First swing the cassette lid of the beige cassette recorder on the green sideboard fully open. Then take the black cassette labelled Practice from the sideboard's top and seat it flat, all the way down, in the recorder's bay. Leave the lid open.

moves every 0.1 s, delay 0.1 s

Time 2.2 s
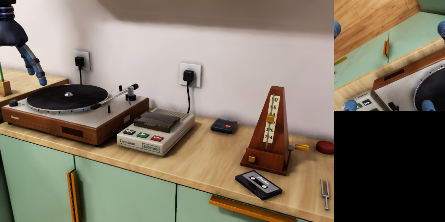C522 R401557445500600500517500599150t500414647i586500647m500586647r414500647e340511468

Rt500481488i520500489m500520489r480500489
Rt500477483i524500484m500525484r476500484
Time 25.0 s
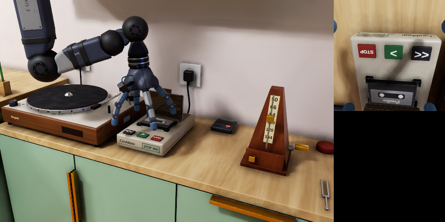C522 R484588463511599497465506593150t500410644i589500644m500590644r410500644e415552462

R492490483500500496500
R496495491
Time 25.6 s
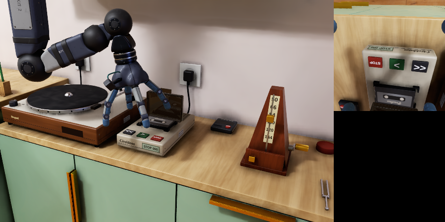C522 R480584454517598498465508593150t500410644i590500644m500590644r410500644e410552462

hold
hold
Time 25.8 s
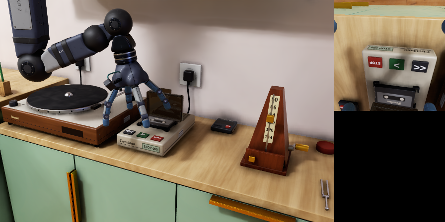C522 R480584454517599498465508593150t500410644i590500644m500590644r410500644e410552462

hold
hold
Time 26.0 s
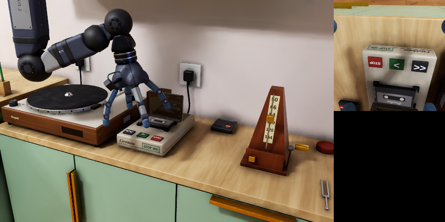C522 R480584454517599498465508593150t500410644i590500644m500590644r410500644e410552462

hold
hold
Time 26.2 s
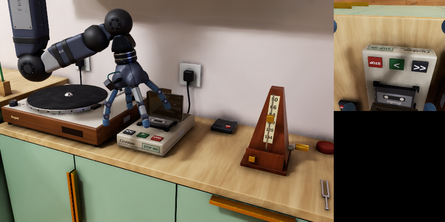C522 R480584454517599498465508593150t500410644i590500644m500590644r410500644e410552462

hold
hold
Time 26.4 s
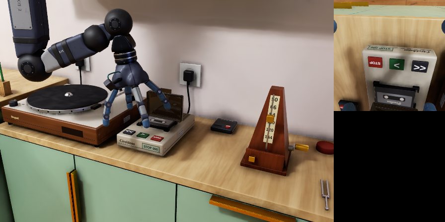C522 R480584454517599498465508593150t500410644i590500644m500590644r410500644e410552462

done
